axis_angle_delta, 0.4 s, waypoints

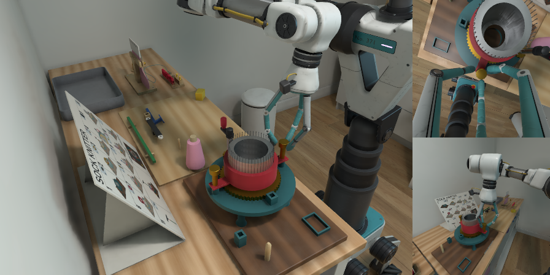R 374 -2 162, 16 -2 -99, -19 -98 -2, 32, tips 0 -22 200, 19 11 199, -19 11 199. Base. Camera 863 452 648, -41 -70 -58, -85 53 -5

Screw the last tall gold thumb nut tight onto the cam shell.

position: 0.0 -0.1 -0.2; rotation: 0.10 0.99 0.04 5.5; gripper: 3.1; thumb: 0.0 0.0 0.0; index: 0.0 0.0 0.0; middle: 0.0 0.0 0.0
base: 0.0 -0.1 0.0
